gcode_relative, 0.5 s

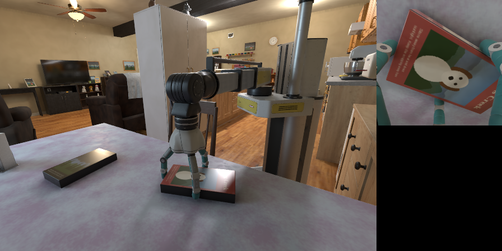R 559 594 21, 0 0 -100, -93 36 0, 123, tips 0 -70 147, 61 35 147, -59 34 147. Camera 597 1009 302, -10 -95 -29, -99 11 -3

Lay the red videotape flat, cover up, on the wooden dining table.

G91 G1 X0.0 Y0.0 Z0.0 A0.0 B0.0 C0.0 S101.9
M100 (thumb) 0.0 11.4 1.0
M100 (index) -18.8 -9.0 2.4
M100 (middle) 16.9 -8.4 1.0
